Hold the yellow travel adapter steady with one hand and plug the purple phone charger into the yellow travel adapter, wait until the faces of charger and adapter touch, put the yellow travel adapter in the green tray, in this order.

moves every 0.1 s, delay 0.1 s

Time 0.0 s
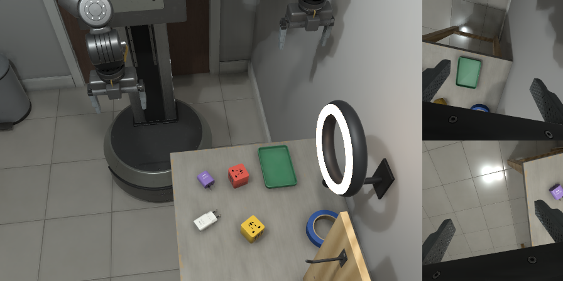C554 R440722433500600500599500512110e391626470 L565707478500600500599500512110e503621488

hold
R500502500 L500502500
R500509500e500509500 L500509500e500509500
R500518500e500518500 L500518500e500518500
R500526500e500524499 L500525500e500525499
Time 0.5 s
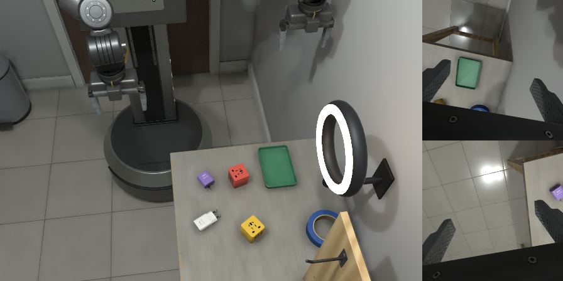C554 R440726433500600500599500512110e391630470 L565711478500600500599500512110e503625487

R500527500e500524498 L500527499e500525498
R500525500e500523499 L500525500e500523498
R499521500e500521500 L499521501e500521500
R499518500e499520501 L499518501e499520502
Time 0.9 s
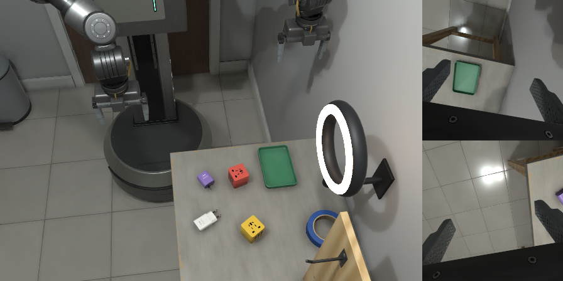C554 R440736433500600500599500512110e391639470 L565721478500600500599500512110e503635487

R500512501e499517503 L499513500e499517504
R500505500
hold
hold
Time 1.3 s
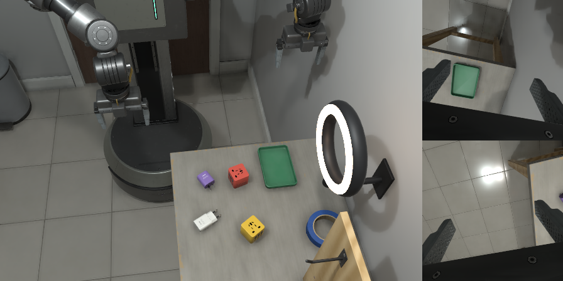C554 R440739433500600500599500512110e391644471 L565724478500600500599500512110e503639488

L500500501
hold
L500501500500500500460
L498503494499505499460
L494507485498511498460
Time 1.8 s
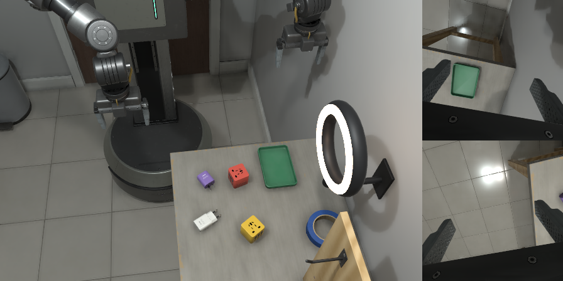C554 R440739433500600500599500512110e391644470 L565724478500600500599500512103e503639488

L489514470497522497472
L484520456497532495500
L481524448496538493500
L479526444496540492500
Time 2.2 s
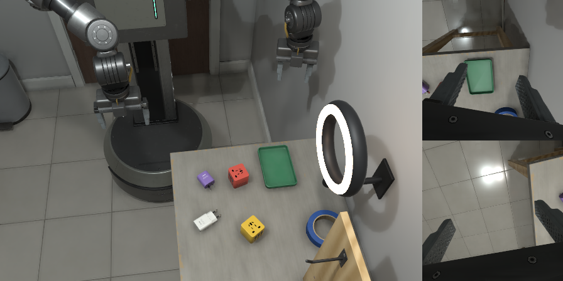C554 R440739433500600500599500512110e391644470 L559732461506600494595493470068e496647481

L478526443496542491500
L478526443497542489500
L478526444498541488500
L478526443498541488500
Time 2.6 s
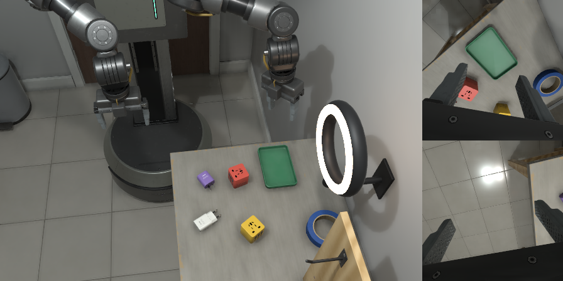C554 R440739433500600500599500512110e391644470 L551742441513598486566481427068e488657475

L478526442499541487500
L479526443500541486500e486525491
L479526443501541485500e492518494
R500500501 L479525442501540484500e494520494
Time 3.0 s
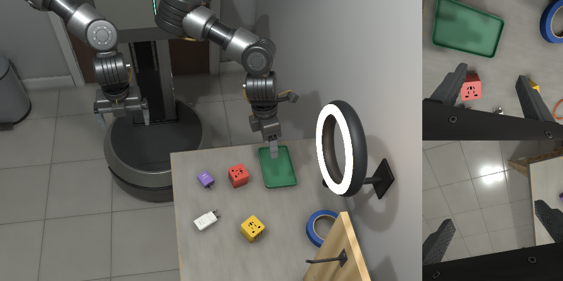C554 R440739433500600500599500512110e391643470 L541754414520595476503475403068e480671469

L479525442502540482500e494530491
L479524443503539481500
L479524444504538481500
L480523447504535482500
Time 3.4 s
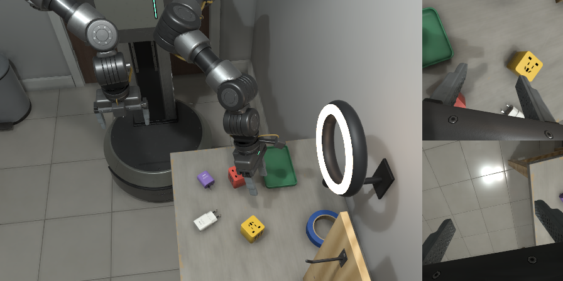C554 R440739433500600500599500512110e391644470 L533763394527591468452484414068e479681466

L485519457503528485500
L490513470501519489500
L495505484500510494500
hold
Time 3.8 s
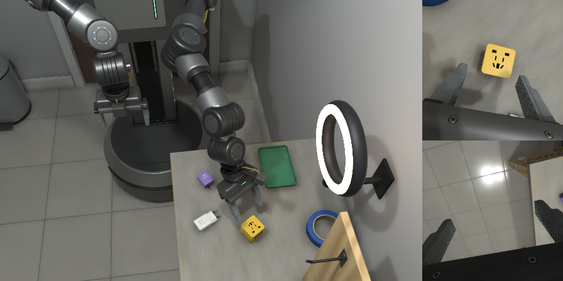C554 R440739433500600500599500512110e391644470 L527771378531587462423500436068e482696462

L501498499
hold
hold
hold
L502507496
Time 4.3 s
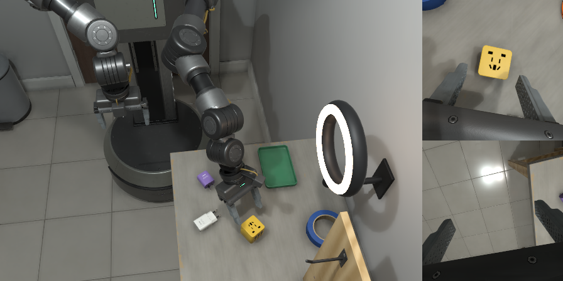C554 R440739433500600500599500512110e391644470 L527770378532587461423500436068e482696462

L504516492500499500500
L507525488
L509527487
L508522490
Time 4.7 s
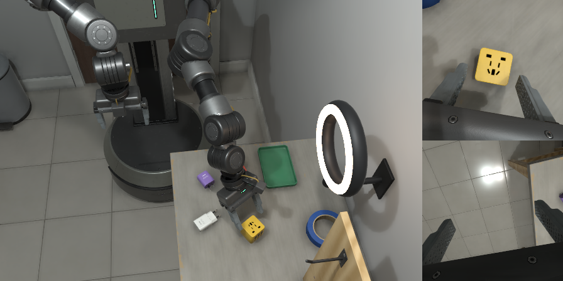C554 R440739433500600500599500512110e391644470 L528776375532587462423500436068e488701461

L505514494
L502506497
hold
hold
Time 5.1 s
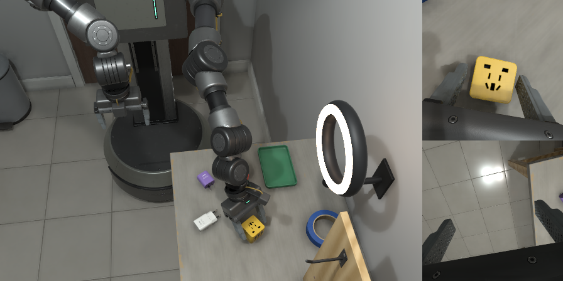C554 R440739433500600500599500512110e391644470 L531783372532587462423500436068e497708460

L500500500500500500460
L500500500500500500460
L500500500500500500460
L500500500500500500460
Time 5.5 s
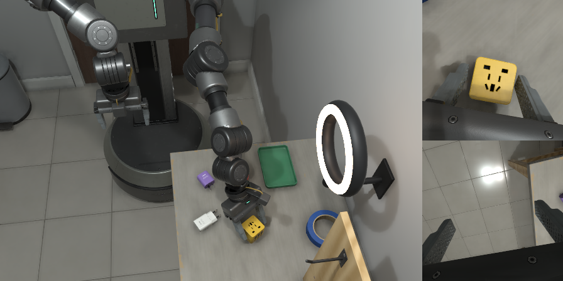C554 R440739433500600500599500512110e391644470 L531783372532587462423500436050e497708460

L500500500500500500460
L500500500500500500490
L500500500500500500490
L500500500500500500490
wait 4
R506501501501504496460 L499492503
R514503502502509490500 L499484506
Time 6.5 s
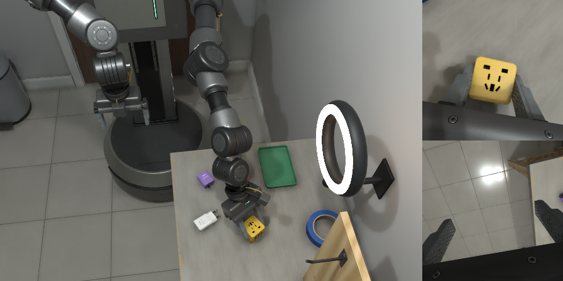C554 R440739433500600500599500512110e391644470 L531783371532587462423500436049e497708460

R525507504505517482500 L497469509
R532509506507523476500 L495461514501501499500
R539509507511526472500 L493458521504508499500
R541508507514527471500 L492465529508516500500
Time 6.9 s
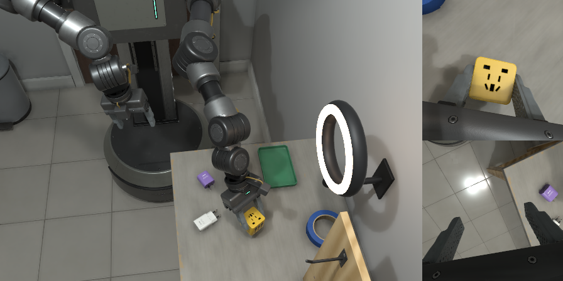C554 R450742434522597504597478490077e381650463 L530772375532587462423500436049e488699461

R543507506517526470500 L491473537512527500500
R543506506520525471500 L490481543515536500500e486475508
R541506506522523471500 L488485546515542501500e494472508
R541506507525521471500 L487485548514544502500e501468508
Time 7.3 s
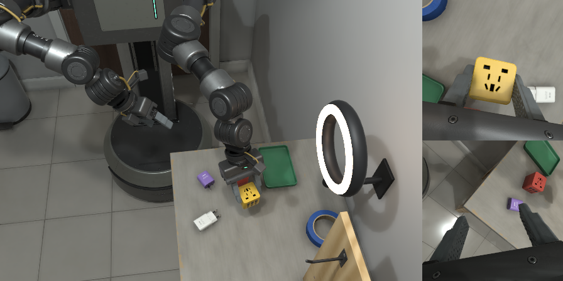C554 R467745437561579509571451450070e367671451 L526761389520592465406508467049e479687464

R540505507527518471500 L487485549511545503500e507466508
R539504506528515472500 L487486548509546504500e512461511
R539504506530512472500 L487485549506547505500e518457513
R538504506531510472500 L486485549504547506500e522457515
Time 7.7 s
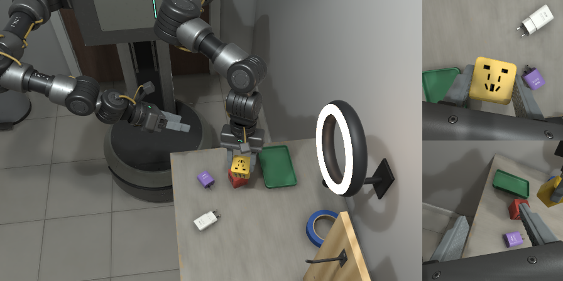C554 R485747440591540512530458414070e362708445 L520754411495597475408505538049e482669469

R536504506531507472500 L486484549502546507500e525459516
R533503506530504474500 L486484548500546508500e526463516
R525502504523502480500 L487484547498544509500e527468516
R517502503515501486500 L489486543496541509500e525474515
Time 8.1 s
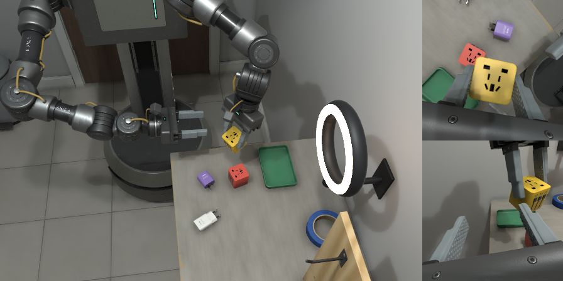C554 R499749442599500513513491401070e371738450 L515747430473595486449498586049e491654476

R508501502508500492500 L491488534496532508500e519483511
L493492523497521506500e514488508
L496496511499511503500e509494504
R500500500
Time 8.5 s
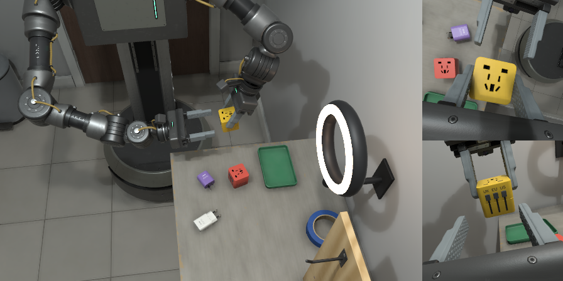C554 R502749442599489512512500401070e373743452 L511743443460592494486500599049e497648479

hold
hold
hold
hold
R506499501
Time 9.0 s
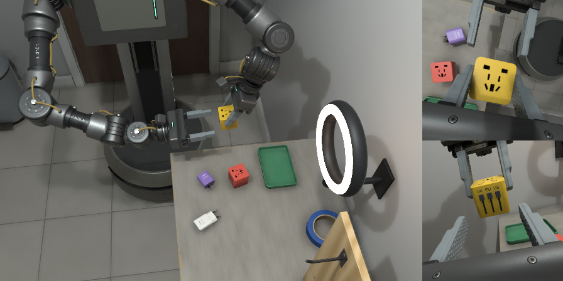C554 R502749442599489512512500401070e373743452 L511743443460592495488500599049e497648479

R514499502
R523498503
R528497503
R528496503
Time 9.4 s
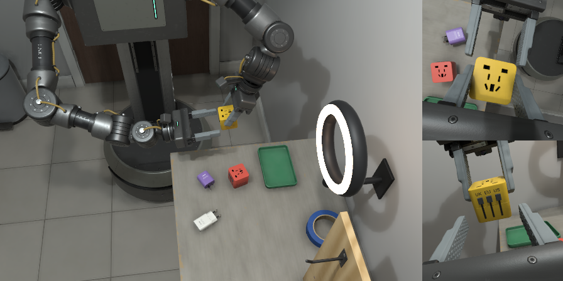C554 R507749443599489512512500401070e378743452 L511743443460592495488500599049e497648479

R525496503
R517498503
R510499502
R504500500
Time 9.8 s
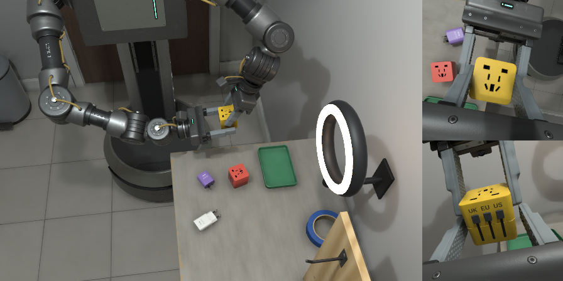C554 R518747444599489513513500401070e388743454 L511743443460592495488500599049e497648479

hold
R500500500
R500500501500500500460
R500500501500500500460
R500500500500500500460
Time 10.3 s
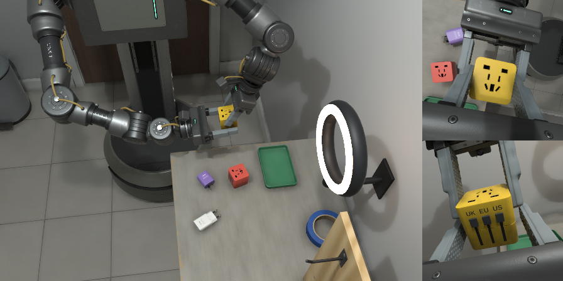C554 R519747444599489512512500401070e390743454 L511743443460592495488500599049e497648479

R500500500500500500460
R500499500500500500490
R499499501500500500490
R499499501500500500490
hold
R500500500
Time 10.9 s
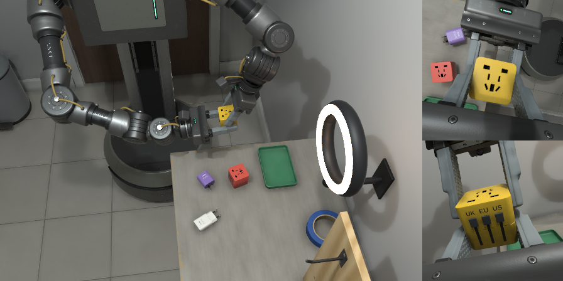C554 R519747444599489512512500401049e389743454 L511743443460592495488500599049e497648479

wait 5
L500500501500500500523
hold
hold
hold
hold
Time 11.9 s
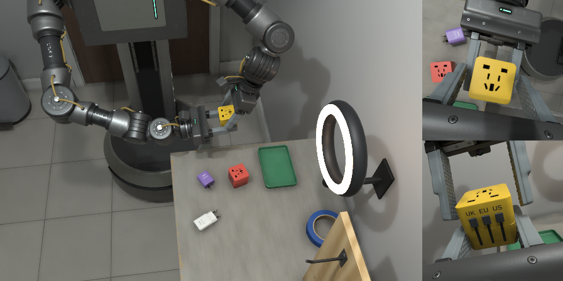C554 R519748444599489512512500401049e390743454 L511743443460592495488500599072e497648479

hold
L500497500
L501493500
L503487500
L504480499500501500500
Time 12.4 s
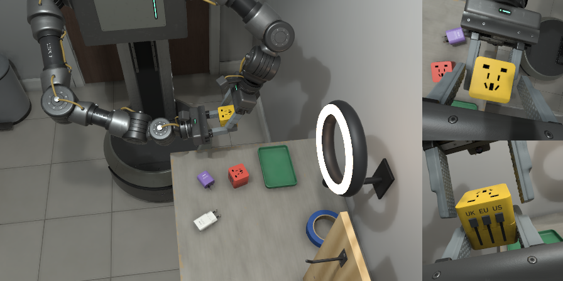C554 R519748444599489512512500401049e390743454 L511742443460592495488500599072e497648480

R499499501 L500477493499505499500
R498499502 L492481482498511497500
R493500506 L483490469497518494476
R486500511 L476502460496524493500
